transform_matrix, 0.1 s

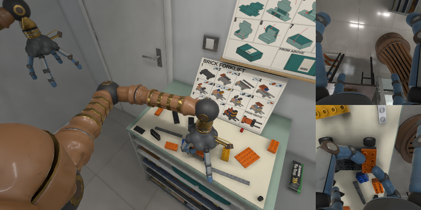R 239 -677 49, -1 1 -100, 13 99 0, 27, tips 0 -22 159, 133 0 169, 1 24 159, -138 0 164. L 744 -117 335, 0 0 -100, 0 -100 0, 195, tips 0 110 179, 110 0 179, 0 -110 179, -110 0 179. Base. Camera -73 -448 748, 69 -14 -71, -29 -95 -9
right matrix: -0.991 0.131 -0.010 0.239 0.131 0.991 0.005 -0.677 0.011 0.004 -1.000 0.049; gripper: 0.027; thumb: 0.000 -0.022 0.159; index: 0.133 0.000 0.169; middle: 0.001 0.024 0.159; ring: -0.138 0.000 0.164
left matrix: 1.000 0.000 -0.002 0.744 0.000 -1.000 0.000 -0.117 -0.002 0.000 -1.000 0.335; gripper: 0.195; thumb: 0.000 0.110 0.179; index: 0.110 0.000 0.179; middle: 0.000 -0.110 0.179; ring: -0.110 0.000 0.179
base: 0.000 0.000 0.000

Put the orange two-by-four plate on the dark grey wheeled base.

right matrix: -0.991 0.136 -0.010 0.240 0.136 0.991 0.014 -0.676 0.012 0.012 -1.000 0.032; gripper: 0.012; thumb: 0.000 -0.021 0.162; index: 0.139 0.000 0.164; middle: 0.000 0.018 0.160; ring: -0.139 0.000 0.164
left matrix: 1.000 0.000 -0.002 0.745 0.000 -1.000 0.003 -0.118 -0.002 -0.003 -1.000 0.335
base: 0.000 0.000 0.001
